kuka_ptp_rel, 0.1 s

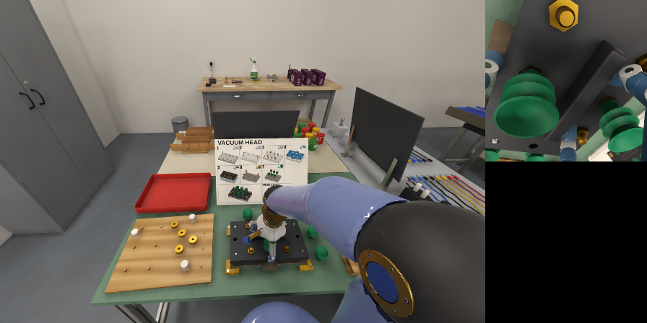R joints -15 -2 -6 136 -4 35 12, 385 42 73, 19 0 -98, 98 0 19, 91, tips 0 -69 145, 38 26 147, -38 26 147. Torso joints 444. Base. Head -3 36. Camera 28 147 664, 81 -4 -58, -5 -100 0

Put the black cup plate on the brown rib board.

PTP_REL {A1 -0.01, A2 -0.70, A3 0.08, A4 -0.72, A5 -0.01, A6 1.45, A7 0.03}
GRIP(78.4)
SET_thumb({thumb_x 0.0, thumb_y 7.9, thumb_z 0.0})
SET_index({index_x 1.1, index_y -2.4, index_z -1.0})
SET_middle({middle_x -1.1, middle_y -2.9, middle_z -0.5})
